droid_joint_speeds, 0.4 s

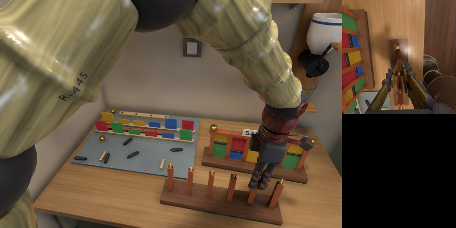R joints 15 14 30 89 1 47 -135, 585 -148 965, 0 2 -100, -87 -49 -1, 17. Torso joints 217. Base. Camera 119 -228 1490, 61 55 -57, 66 -75 -2

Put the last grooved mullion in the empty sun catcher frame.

[0.01, 0.02, 0.02, 0.00, 0.00, -0.04, -0.01, 0.93, 0.000, 0.000, 0.000, 0.000]
